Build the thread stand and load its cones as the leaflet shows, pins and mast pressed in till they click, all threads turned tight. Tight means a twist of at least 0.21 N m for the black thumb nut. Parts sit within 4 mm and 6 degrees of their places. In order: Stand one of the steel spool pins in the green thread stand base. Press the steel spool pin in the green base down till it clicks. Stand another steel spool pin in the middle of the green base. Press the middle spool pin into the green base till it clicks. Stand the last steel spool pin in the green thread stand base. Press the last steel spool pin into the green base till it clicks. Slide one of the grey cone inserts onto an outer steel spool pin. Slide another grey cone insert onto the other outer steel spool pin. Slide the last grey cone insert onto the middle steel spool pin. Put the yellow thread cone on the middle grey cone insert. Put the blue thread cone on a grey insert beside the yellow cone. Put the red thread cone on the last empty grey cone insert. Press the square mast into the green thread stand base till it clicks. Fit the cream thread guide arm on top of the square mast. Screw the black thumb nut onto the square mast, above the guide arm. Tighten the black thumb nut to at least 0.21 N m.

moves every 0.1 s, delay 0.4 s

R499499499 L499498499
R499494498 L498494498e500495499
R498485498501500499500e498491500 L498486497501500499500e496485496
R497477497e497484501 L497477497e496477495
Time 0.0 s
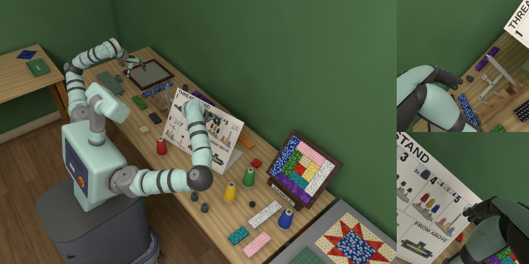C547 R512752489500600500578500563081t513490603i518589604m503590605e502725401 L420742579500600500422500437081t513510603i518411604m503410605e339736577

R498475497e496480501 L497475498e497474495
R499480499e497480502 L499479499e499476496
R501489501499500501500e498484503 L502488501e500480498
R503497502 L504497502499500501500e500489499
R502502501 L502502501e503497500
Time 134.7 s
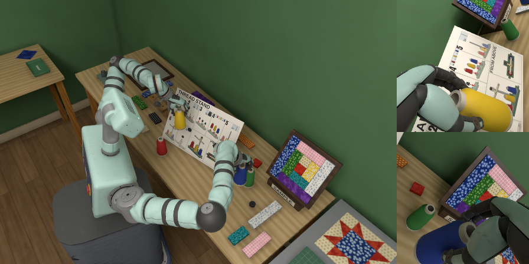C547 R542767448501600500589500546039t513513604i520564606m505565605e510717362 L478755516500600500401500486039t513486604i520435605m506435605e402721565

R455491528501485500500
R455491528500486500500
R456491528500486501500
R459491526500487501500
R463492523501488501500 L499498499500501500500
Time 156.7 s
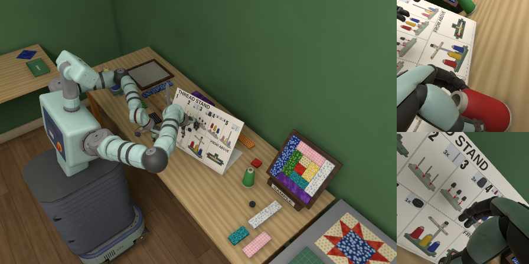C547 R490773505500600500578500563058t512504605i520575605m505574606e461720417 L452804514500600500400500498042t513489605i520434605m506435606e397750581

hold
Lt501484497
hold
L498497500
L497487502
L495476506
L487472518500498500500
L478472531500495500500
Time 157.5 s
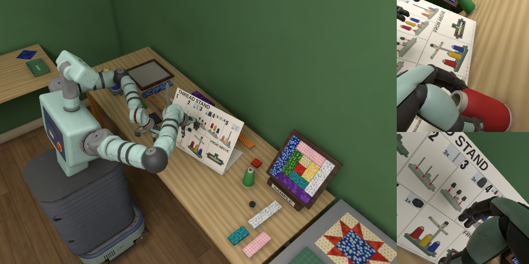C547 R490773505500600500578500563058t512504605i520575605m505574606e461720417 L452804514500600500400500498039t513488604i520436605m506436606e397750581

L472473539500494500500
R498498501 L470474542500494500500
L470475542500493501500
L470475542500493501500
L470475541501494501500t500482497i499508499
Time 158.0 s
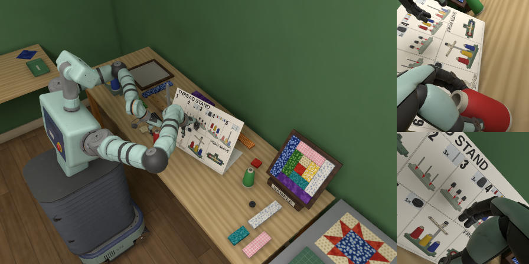C547 R490773505500600500578500563058t512504605i520575605m505574606e461719417 L445792523500600500400500494039t513488604i520436605m506436606e389740593

L470475542501494501500
L470474542500493501500
L470475542500493501500
L470475542500494500500
L470475542500494500500
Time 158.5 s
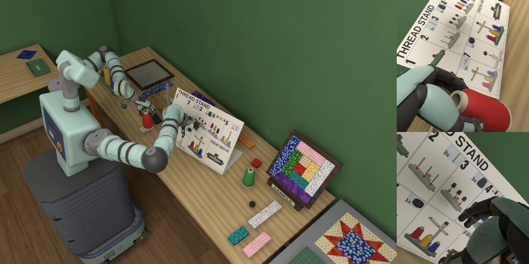C547 R490773505500600500578500563058t512504605i520575605m505574606e461720417 L431781544500600500401500483039t513488604i520436606m506436606e373730607

L470476543501493501500
L469478544501493501500
L469483544500493501500
L468488545500493501500
L468492547500493500500
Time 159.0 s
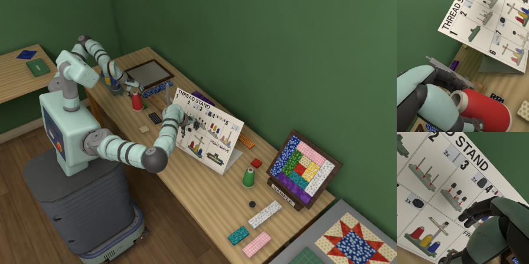C547 R490773505500600500578500563058t512504605i520575605m505574606e461720417 L414766569500600499404500471039t512488604i520436606m506436606e338722619

L467495547500494500500
L467498546501494501500
L468498545501493501500
L468498545500493500500
L468498545500494500500
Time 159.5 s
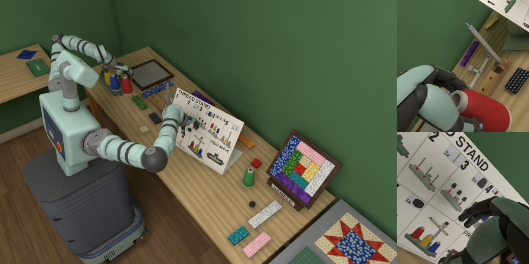C547 R490773505500600500578500563058t512504605i520575605m505574606e461720417 L398760594500600499409500459039t512488604i520436606m506436606e305722615

R499499499 L468498545501494501500
L468499545501493501500
L468499545501493500500
L468498545501494500500
L469498545500494501500
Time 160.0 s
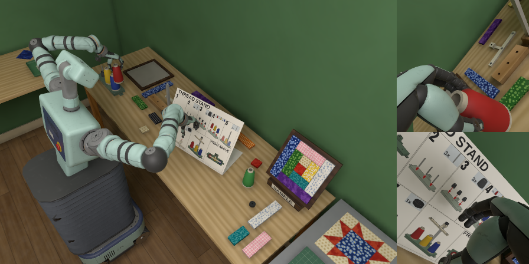C547 R490773505500600500578500563058t512504605i520575605m505574606e461720417 L380760620500600499414499449039t512488604i520436606m506436606e285721604

L469498545500493501500
L468498545501493500500
L468499544501494500500e501505504
L469499544501494501500
L470498544501493501500
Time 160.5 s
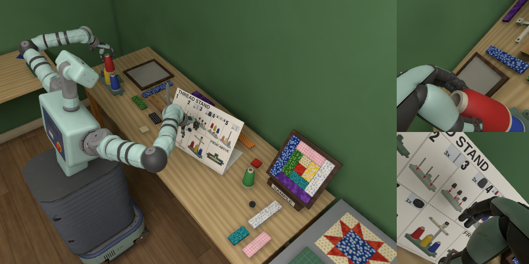C547 R490773505500600500578500563058t512504605i520575605m505574606e461720417 L363760645499600498421499439039t512488604i520436606m506436606e279720598

L470501544501493500500
L472507541500493500500t502483497i499508498m499509497
L482522527500493501500
L492535511501494501500
L499532502
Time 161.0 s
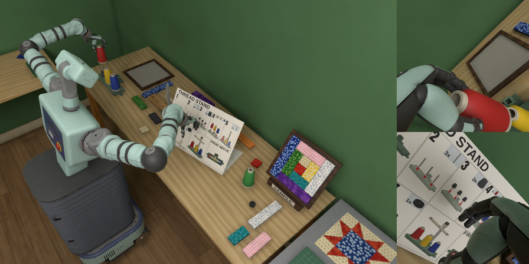C547 R490773505500600500578500563058t512504605i520575605m505574606e461719417 L346760670500600499429499429039t512488604i520436606m506436606e281721601

L501522498501499500500
L501510498
L500502498
hold
hold
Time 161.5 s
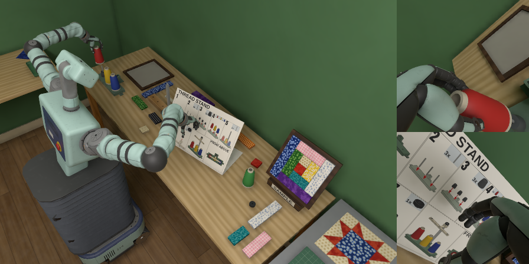C547 R490773506500600500578500563058t512504605i520575605m505574606e461719417 L339773681499600499436499423039t513488604i520437605m505436605e283723603

hold
L500497499
L501502498
L502512498499500500500
L502520498t500482497m500508498
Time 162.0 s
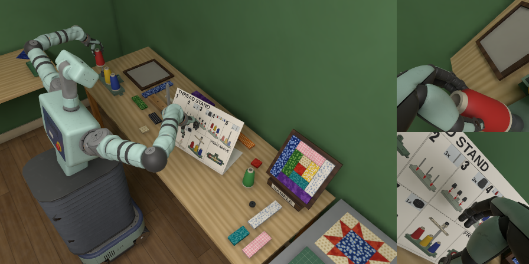C547 R490773505500600500578500563058t512504605i520575605m505574606e461719417 L339777681499600499436499423039t513488604i520437605m505436605e283723603

L501525498
L499526498
L499524499
L499521499
L500515498
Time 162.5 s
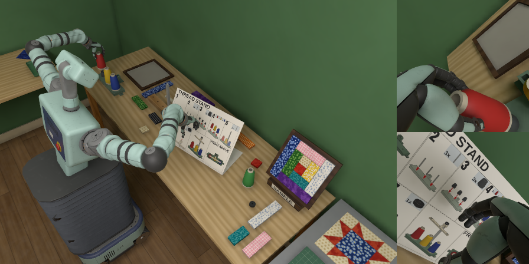C547 R490773505500600500578500563058t512504605i520575605m505574606e461719417 L340785680499600498436498423039t513488604i520436605m505436605e284724605

L500512498
L500510499
L500506499
hold
hold
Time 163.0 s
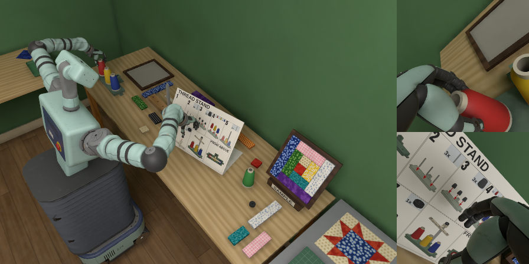C547 R490773506500600500578500563058t512504605i520575605m505574606e461719417 L340797680499600498436498423039t513488604i520436605m505436605e286726607

L499498499
hold
hold
hold
hold
L501497497
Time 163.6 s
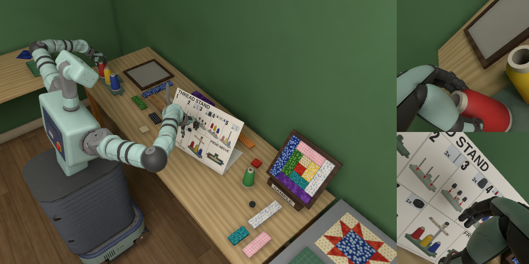C547 R490773505500600500578500563058t512504605i520575605m505574606e461719417 L340799680499600498436498423039t513488604i520436605m505436605e287726607

hold
Lt499483497
L500498499
hold
Lt500487498i500506499m500506498
L500497499t501496500i500502500m500502500
L500496499t501501500i500499500m500499500
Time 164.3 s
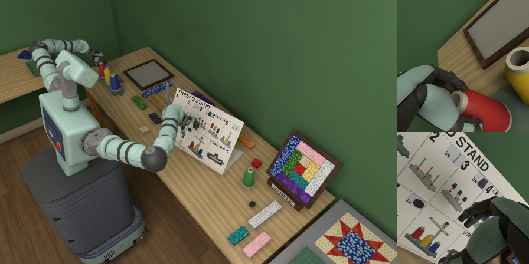C547 R490773505500600500578500563058t512504605i520575605m505574606e461719417 L340799680499600498436498423039t511488604i520437605m505436605e287726607

L500492499t501501500i500499500
L500487499t500502500i500498500m500498500
L501475497500500499500t500502500i500498500m500498500
L505466494499500499500t500505500i500494500m500494500
L519471484497501497500t501506500i500492500m500492500
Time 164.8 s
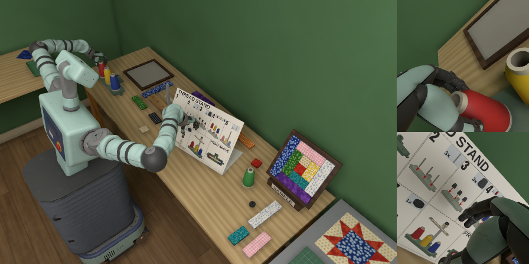C547 R490773506500600500578500563058t512504605i520575605m505574606e461719417 L340798680499600498436498423042t512490604i520435605m505434606e286726607

L533481474495502494500i500493500
L539487469493502493500
L541488468493502493500t500501500
L541489468493502493500
L541489467493502493500
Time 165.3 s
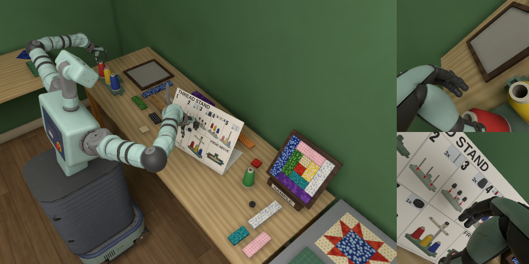C547 R490773505500600500578500563058t512504605i520575605m505574606e461719417 L346786675503600495436498423054t512495604i520428605m505428606e285724605

L541489467493503493500
L541489467493503492500
L541490468493502492500
L541490468493502493500
L542492467493503493500
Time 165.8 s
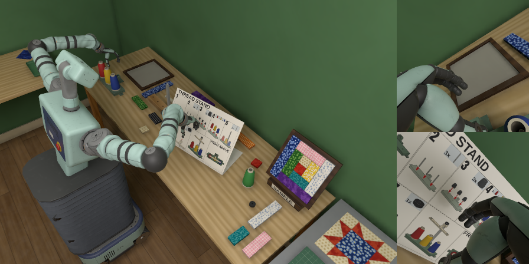C547 R490773505500600500578500563058t512504605i520575605m505574606e461719417 L372780656516597481432497427058t512497604i520426605m505426606e287724607

L542494467493503492500e520504512
L541497467493502492500
L541499467493502493500
L541502468493502493500
L541504468493502492500
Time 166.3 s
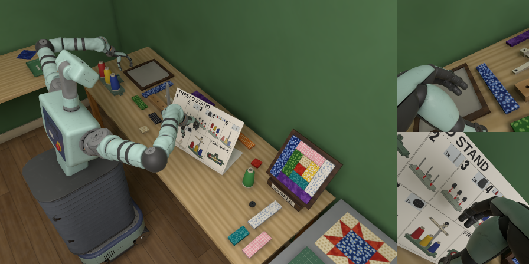C547 R490773505500600500578500563058t512504605i520575605m505574606e461719417 L395776638527590467428497430058t512496604i520426605m505426606e296727613

L541504467493502492500
L541504467493502493500e535509510
L541504467493503493500
L541504468494503492500
L541504468494502492500
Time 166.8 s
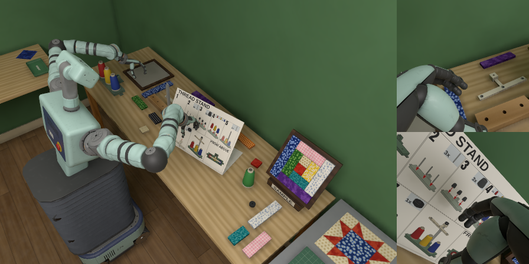C547 R490773505500600500578500563058t512504605i520575605m505574606e461720417 L418778620537581455425497434058t512496604i520426605m505426606e311731620

L540505468493501493500
L536507471494501494500
L530508475496501495500
L520509481
L511509486499500498500
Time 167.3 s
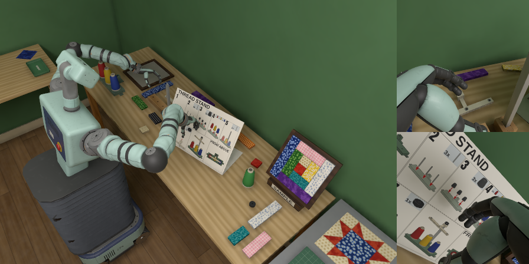C547 R490773505500600500578500563058t512504605i520575605m505574606e461720417 L442780601544569443422498437058t512496604i520426605m505426606e331738623

L505505493
hold
hold
hold
hold
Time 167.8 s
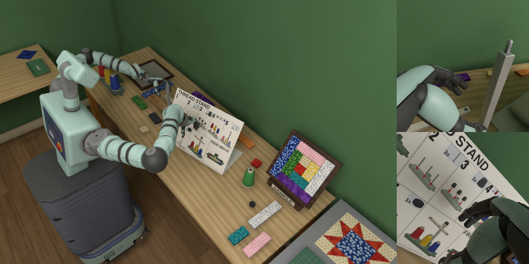C547 R490774505500600500578500563058t512504605i520575605m505574606e461720417 L452785592547564439421500438058t512496604i520426605m505426606e342747622

hold
L498500500
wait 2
L498498499
hold
L500500498t500497500i500503500m500503500
L505506491t500491500i500509500m500508500
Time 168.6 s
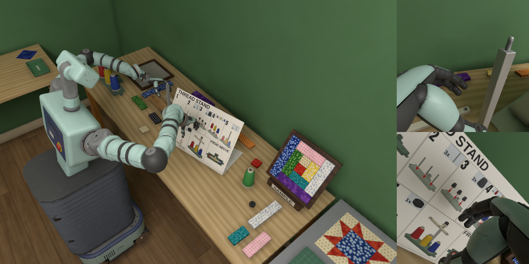C547 R490774505500600500578500563058t512504605i520575605m505574606e461720417 L452785592547564439421500438058t512496604i520426605m505426606e342747622

L510512484t500488500i500512500m500512500
L511513483t500488500i500512500m500512500
L509512486t500491500i500505500m500506500
L505506492t500497500i500504500m500504500
Lt500497500
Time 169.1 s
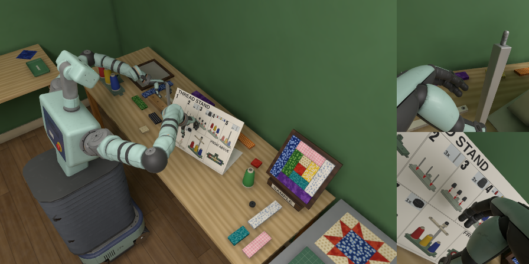C547 R490773505500600500578500563058t512504605i520575605m505574606e461720417 L454787590547564439421500438048t512491605i520431605m505431606e343749622

Li500503499m500503499
Li500501500m500501500
Lt500498500i500503500m500503500
Lt500495500i500504500m500505500
Lt500495500i500505500m500505500
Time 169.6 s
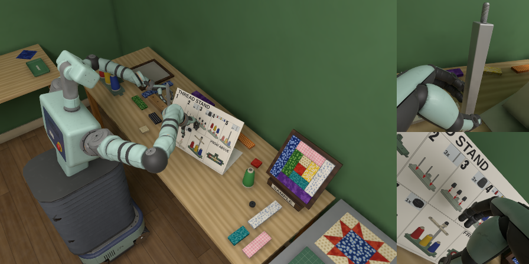C547 R490773505500600500578500563058t512504605i520575605m505574606e461720417 L457792585547564439421500438027t513481605i520442605m505441605e348755621

Lt500495500i500504500m500505500
Lt500495500i500504500m500505500
Lt500495500i500505500m500505500
Lt500495500i500505500m500506500
Lt500500499i500505500m500500499
Lt500495498i499501499m500502498
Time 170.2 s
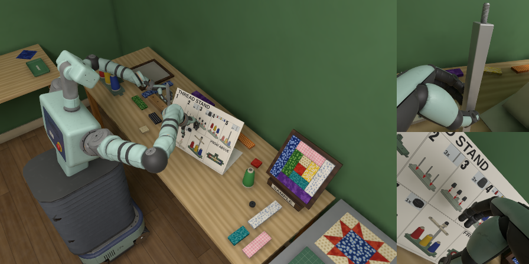C547 R490774505500600500578500563058t512504605i520575605m505574606e461720417 L457792585547564439421500438016t513475605i520447605m505447606e348755621

Lt501490497i499502499m500504498
Lt501487496m500505498
Lt501489497i499504498
hold
hold
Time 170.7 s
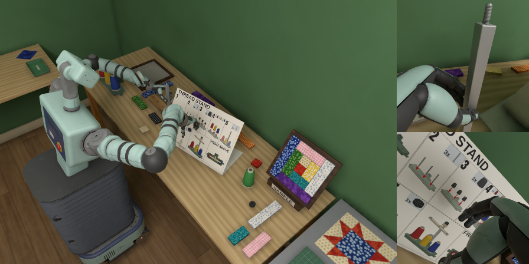C547 R490774505500600500578500563058t512504605i520575605m505574606e461720417 L457792585547564439421500438011t513474604i520450605m505450605e348755621

L498487499i499504499
L498476500e501479501
L497470501e500474501
L494468503e496476501
L483476514e484480503
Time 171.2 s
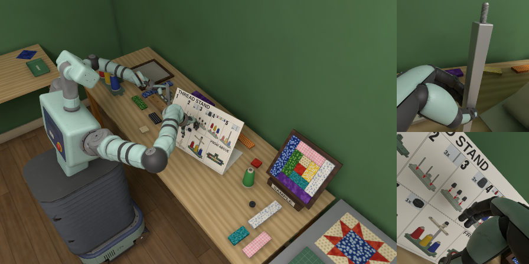C547 R490774505500600500578500563058t512504605i520575605m505574606e461720417 L457792585547564439421500438010t513472604i520450605m505450605e348755621

L471485526
L463490533500501500500
L460493536
L459493536
L459494536
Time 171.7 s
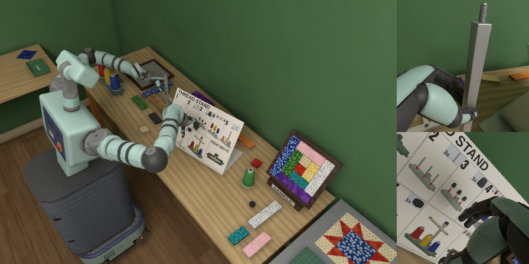C547 R490774505500600500578500563058t512504605i520575605m505574606e461719417 L453778589547564440421500438010t513472604i520450605m505450605e340742622

L460494535
L461493535
L460494536
L460495536
L460496536
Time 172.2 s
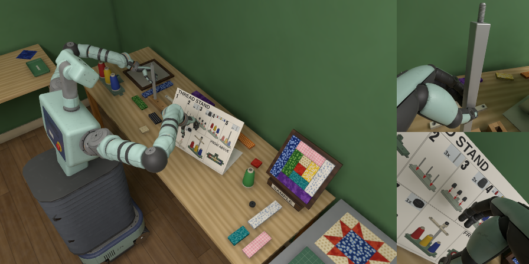C547 R490773505500600500578500563058t512504605i520575605m505574606e461719417 L431775609547564440421500439010t513472604i520450605m505450605e317736622

L460497535
L461498535
L461499535
L461501535e488510496
L462501535501500500500e488525498
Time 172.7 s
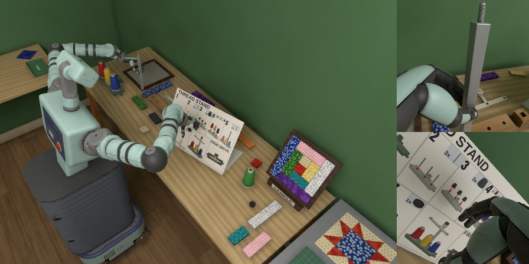C547 R490773505500600500578500563058t512504605i520575605m505574606e461719417 L412773628547564440421500439010t513472604i520450605m505450605e303736618

L461502535e491529500
L460502536e497529501
Re501498502 L461502535e503528503
L461501535500500500500e509525505
L463502532e514524505
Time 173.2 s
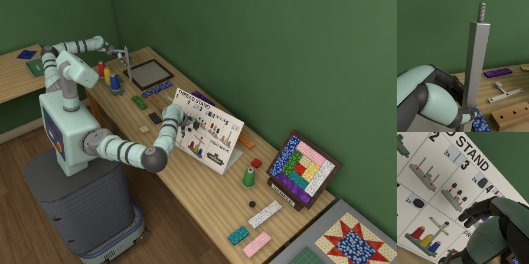C547 R490773505500600500578500563058t512504605i520575605m505574606e461720417 L389773650547565440421501439010t513472604i520450605m505450605e293743615

L468504527e519523507
L480508517e518519506
L491513508e513516503
L498508502e508510501
hold
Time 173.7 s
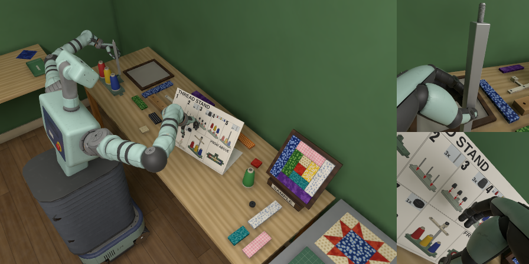C547 R490773505500600500578500563058t512504605i520575605m505574606e461720417 L368775669548564440421501439010t513472604i520450605m505450605e297755617

hold
hold
hold
hold
L500498498
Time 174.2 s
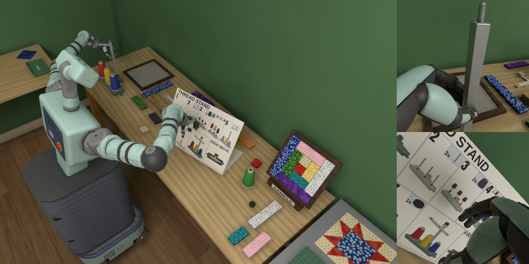C547 R490773506500600500578500563058t512504605i520575605m505574606e461719417 L364779673547565440421501439010t513472604i520450605m505450605e300760617

L501497497
hold
hold
hold
L500503500
L501508501
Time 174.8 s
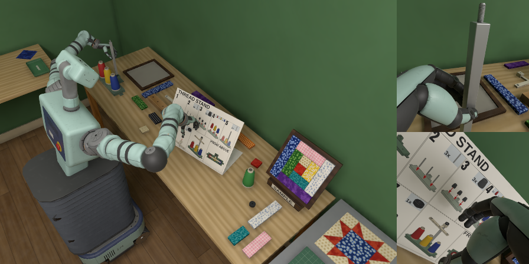C547 R490773505500600500578500563058t512504605i520575605m505574606e461719417 L364779673547565440421501439010t513472604i520450605m505450605e300760617

L501508500e507510501
L500505498e505511500
L500505498
L500504498
hold
L499499499
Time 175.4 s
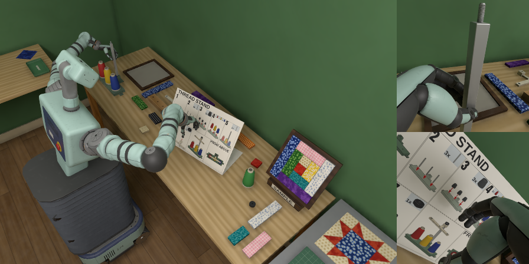C547 R490774506500600500578500563058t512504605i520575605m505574606e461720417 L365783673547565440421501439010t513472604i520450605m505450605e302763617

hold
hold
L499506497t501486496i499507498m499507497e503509499
L498513496t503472487i498514494m499515493e505516498
L498514497t507458473i496522489m499522487e505515498
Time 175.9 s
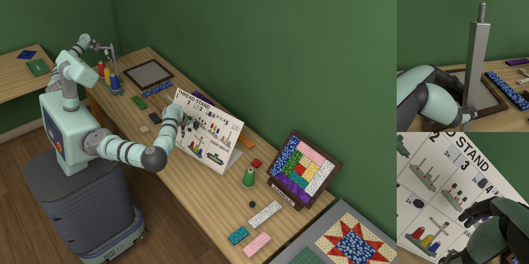C547 R490773505500600500578500563058t512504605i520575605m505574606e461719417 L365785673547565440421501439010t513472604i520450605m505450605e302764617

L499511497t508456468i496524487m498524485e504511499
L500509498t508456467i495524487m498525484e505509499
L500507498t508456468e506507500
L499506498
L499509498
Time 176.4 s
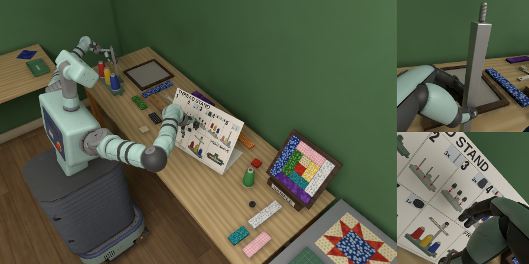C547 R490774505500600500578500563058t512504605i520575605m505574606e461720417 L364790673547565440421501439007t513471604i520451605m505451605e303770616

L499513499
L500514500
L500514499t507456467m498524484
hold
hold
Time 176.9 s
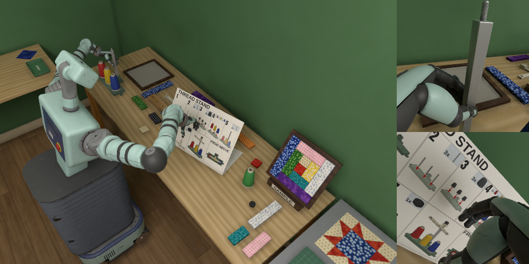C547 R490773505500600500578500563058t512504605i520575605m505574606e461719417 L364793672548565440421502439007t514470604i520450605m505450605e304772616

hold
L500508499
L500503498
L500499498
L500495499
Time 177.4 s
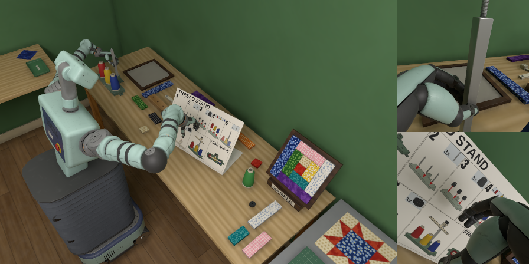C547 R490774505500600500578500563058t512504605i520575605m505574606e461719417 L364793672548564441421503439007t516470604i521450605m506450605e305773616

L500495498
hold
hold
hold
R509501490500502500500t501502500i500498500m501497500 L500496499t505463477i496519491m499519489
